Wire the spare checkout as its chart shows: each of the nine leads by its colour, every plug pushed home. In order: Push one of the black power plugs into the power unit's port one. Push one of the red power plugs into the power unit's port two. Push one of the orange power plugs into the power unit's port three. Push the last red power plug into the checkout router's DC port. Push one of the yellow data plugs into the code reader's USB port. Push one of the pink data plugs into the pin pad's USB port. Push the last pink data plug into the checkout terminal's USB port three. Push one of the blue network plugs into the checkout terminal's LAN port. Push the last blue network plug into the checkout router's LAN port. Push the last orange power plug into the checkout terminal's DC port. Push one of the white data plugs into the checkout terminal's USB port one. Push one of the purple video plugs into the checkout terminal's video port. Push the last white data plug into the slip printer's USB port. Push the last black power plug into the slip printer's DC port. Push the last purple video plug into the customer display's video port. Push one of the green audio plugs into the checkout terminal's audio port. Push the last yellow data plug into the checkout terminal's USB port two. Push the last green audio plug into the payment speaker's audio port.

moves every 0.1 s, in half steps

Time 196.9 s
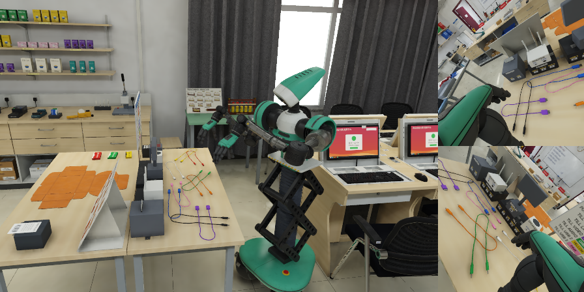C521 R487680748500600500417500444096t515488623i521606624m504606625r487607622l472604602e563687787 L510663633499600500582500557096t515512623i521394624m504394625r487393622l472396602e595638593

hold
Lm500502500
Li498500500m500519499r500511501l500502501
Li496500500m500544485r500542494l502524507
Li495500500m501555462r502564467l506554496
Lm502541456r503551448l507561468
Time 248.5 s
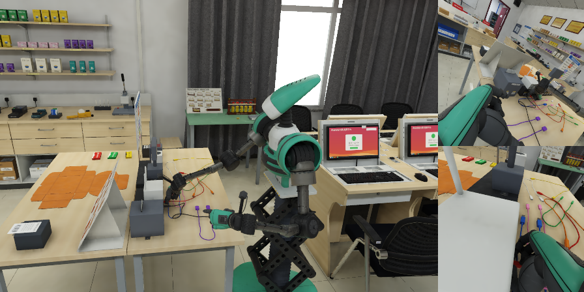C521 R433732631460591491501510600002t512535606i518558609m507545563r489543556l478541551e520678660 L505684535497541591600500503072t515512623i515394624m506456574r490460567l479461560e596697533

R504488505t501498499i500503500
R512478506t502495501i499505500m500499503r500498502l500499501
R520470508502496499500t504495501m500498507r500499504l500499503
R531462514502486499500t504498501m500498507r501497505l501497504
R544458523502474499500i500500499m500499507r500499506l501499505
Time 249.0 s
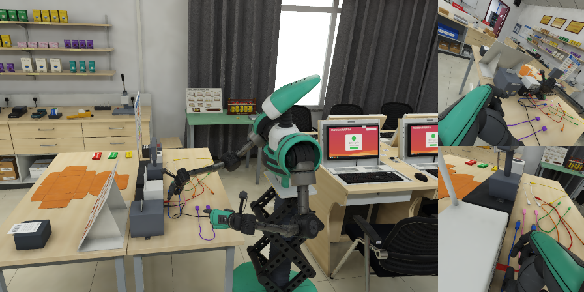C521 R436726633460591490497509600009t516530606i518563608m507543569r490541559l478540554e521682667 L505684535497541591600500503072t515512623i515394624m506456574r490460567l479461560e596697533

R558462532501460502500t502501500m500500505r500500504
R562468541501448502500t501501500r500500504l501500503
R558476545503438501500l500500502
R546484544504432503500r500500502l500500502
R533494544502430504500
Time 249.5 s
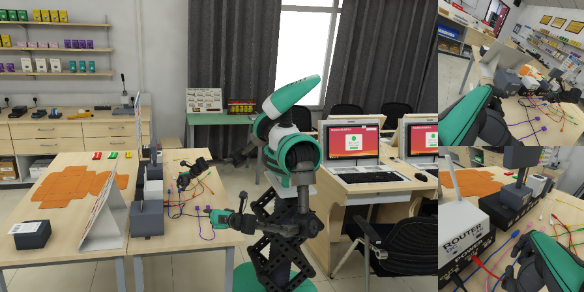C521 R451718644468591473446506584007t517531607i518563608m507543574r490540565l478539559e534690696 L505683535497541591600500503072t515512623i515394624m506456574r490460567l479461560e596697533

R525500541502430504500r500500501
R523504542502430504500
R528510544499430503500
R536512547497430504500
R542512546497430504500e543410608
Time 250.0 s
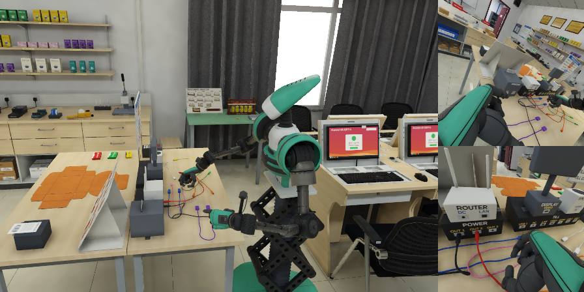C521 R460719654486590459407503536007t517531607i518563608m507543574r490540566l478539559e547679725 L505683535497541591600500503072t515512623i515394624m506456574r490460567l479461560e596697533

R543516543497434504500
R538520542495440503500
R531530536495450503500
R523538529496462502500
R511544519498478501500
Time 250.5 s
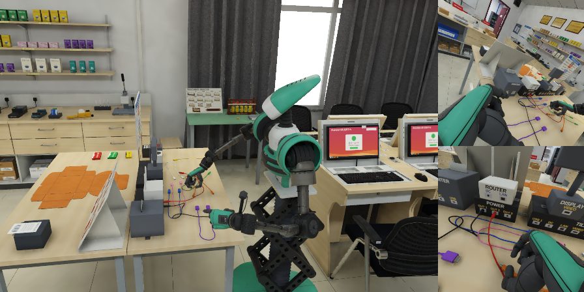C521 R469727662504589455400500492007t517531607i518563608m507543574r490540566l478539559e552660741 L505683535497541591600500503072t515512623i515394624m506456574r490460567l479461560e596697533

R505542511498488501500
R502534504
R501522502
hold
hold
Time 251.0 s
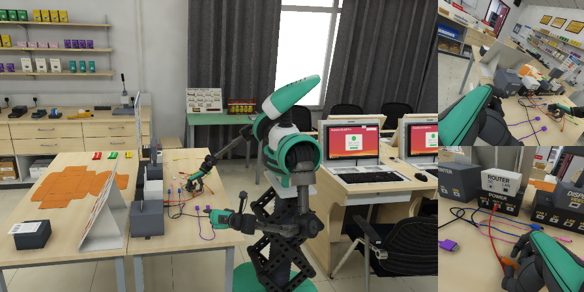C521 R470733663505589455401500488007t517531607i518563608m507543574r490540566l478539559e552662740 L505683535497541591600500503072t515512623i515394624m506456574r490460567l479461560e596697533

hold
R500500500
R500502500t500497500i500503500
R498506501
R498508501
R498510501
R500510500
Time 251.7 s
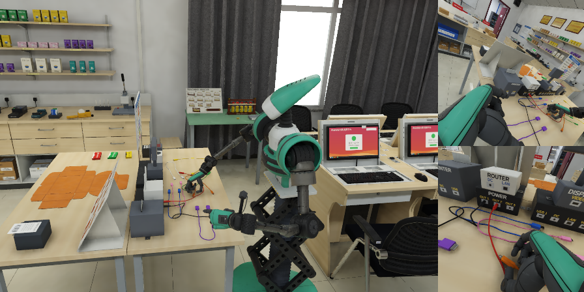C521 R469735663505589455401500488011t517529606i518566608m507543574r490540566l478539559e552663739 L505683535497541591600500503072t515512623i515394624m506456574r490460567l479461560e596697533

R500512500
R500512500
R500510500
R500508500
R500506500
